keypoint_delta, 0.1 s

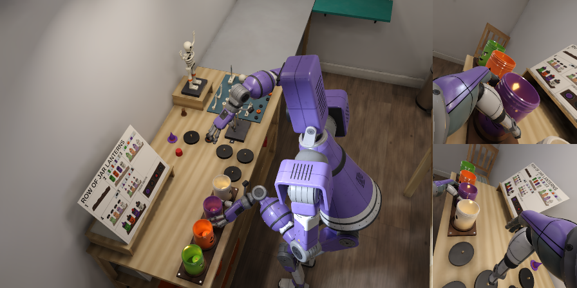R -37 1322 1149, 0 100 0, -83 0 -56, 96, tips 15 -12 123, 21 106 124, 4 106 125, -12 107 122. L -94 1473 839, -85 42 31, 34 -1 94, 96, tips 15 9 124, 21 -102 125, 4 -102 125, -12 -103 122. Base. Camera 1552, -4 77 64, 100 6 0

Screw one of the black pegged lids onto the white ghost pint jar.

R477521523509500485492500514t500500500i500500500m500500500r500500500 L510479496t500501500i500500500m500500500r500500500 B500500500
